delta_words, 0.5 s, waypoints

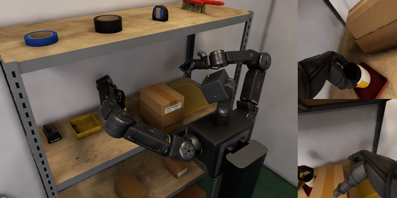R 175 541 1137, -74 67 -5, -7 0 100, 81, tips 13 -11 103, 18 89 104, 3 90 106, -11 90 102, -24 88 86. L -163 736 1127, 0 100 0, -43 0 -90, 48, tips 13 -9 104, 18 -70 105, 3 -69 105, -10 -62 102, -23 -65 91. Camera 853, 0 53 85, 100 0 0

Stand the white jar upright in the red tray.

R right 0 close 1t500500500i500500501m500501500r500500500l501500500 L down 21 near 1 close 15t502466491i499521496m501512497r500501500l500500500
